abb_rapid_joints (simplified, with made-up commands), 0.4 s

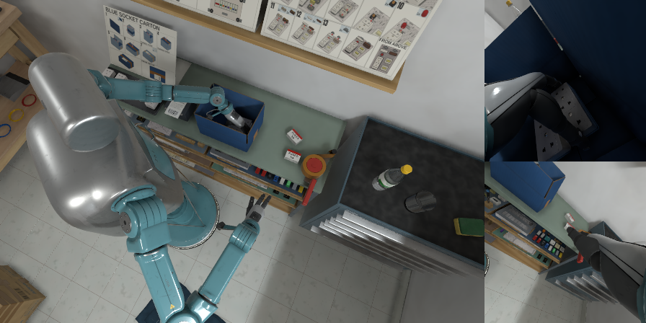R joints -42 63 28 132 63 -57 1, 298 -369 1051, -8 -4 -100, 90 42 -9, 30, tips 56 104 74, 27 144 97, 4 153 102. L joints 37 13 -47 61 60 -51 -34, 482 51 885, -10 -7 -99, -55 84 -1, 96, tips 16 16 122, 22 -109 122, 3 -108 124. Torso joints 478. Base. Camera 201 -465 2072, 17 29 -94, 84 -54 -1
T_ROB_R: MoveAbsJ [-41.8,63.0,28.0,131.5,62.7,-57.4,0.9], v10, fine, tool0;
T_ROB_R: g_MoveTo 29.6;
T_ROB_R: Set_thumb [55.6,103.8,74.3];
T_ROB_R: Set_index [27.1,143.6,96.6];
T_ROB_R: Set_middle [4.5,153.3,102.1];
T_ROB_L: MoveAbsJ [36.7,13.3,-47.4,61.3,60.2,-50.8,-34.3], v10, fine, tool0;
T_ROB_L: g_MoveTo 96.0;
T_ROB_L: Set_thumb [15.9,16.0,121.6];
T_ROB_L: Set_index [22.0,-109.4,121.8];
T_ROB_L: Set_middle [3.1,-107.6,123.8];
Set_torso [478.0];
Set_base [0.0,0.0,0.0];

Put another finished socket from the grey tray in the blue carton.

T_ROB_R: MoveAbsJ [-41.8,63.1,28.0,131.5,62.8,-57.4,0.9], v10, fine, tool0;
T_ROB_R: Set_thumb [55.8,104.3,74.7];
T_ROB_R: Set_middle [4.5,153.4,101.7];
T_ROB_L: MoveAbsJ [36.7,13.3,-47.5,61.4,60.0,-50.9,-34.0], v10, fine, tool0;
T_ROB_L: g_MoveTo 95.6;
T_ROB_L: Set_thumb [14.5,1.8,124.9];
T_ROB_L: Set_index [21.0,-102.4,124.8];
T_ROB_L: Set_middle [3.3,-102.7,124.7];
Set_base [0.1,-0.1,0.0];
